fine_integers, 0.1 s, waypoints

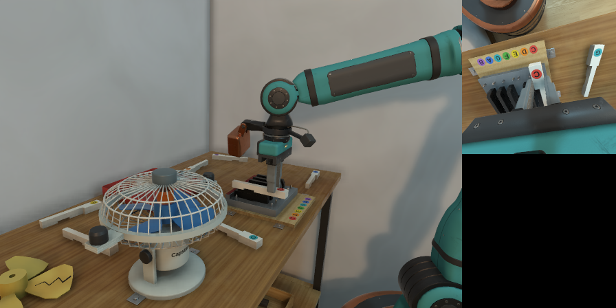R 475 60 87, 0 0 -100, 17 98 0, 22. Camera 344 803 373, 30 -91 -27, -95 -32 2
47511,5966,8655,-2722,-31288,5,2168

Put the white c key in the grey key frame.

47494,5934,8459,-2780,-31301,63,17
